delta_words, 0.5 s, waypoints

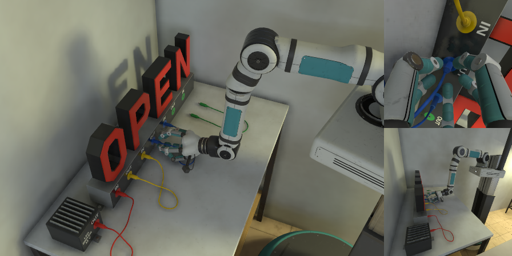R -101 1068 1020, -91 26 33, 1 -78 62, 36, tips 0 -26 147, 25 -8 147, 15 21 147, -15 21 147, -27 -9 148. Base. Camera 1117, 0 70 72, 100 0 0

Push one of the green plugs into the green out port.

R right 31 up 44 away 31 tipnear 7 cw 1 tipright 13 open 1t500499500i500500500m500500500r500500500l503501499 B500500500
